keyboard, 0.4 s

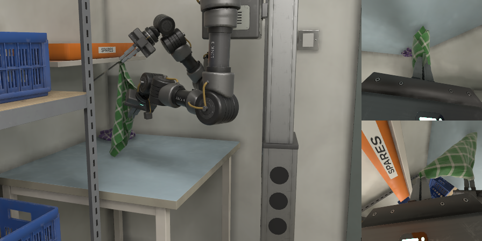R -224 57 1643, -77 63 -13, 63 78 2, 2. L -190 264 1574, -44 62 65, -90 -33 -30, 2. Base. Camera 1236, 0 18 98, 100 1 0

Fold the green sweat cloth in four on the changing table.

R> a4 f13 s2 k10 e9 l2 x1 L> a7 r19 s37 k7 q2 j2
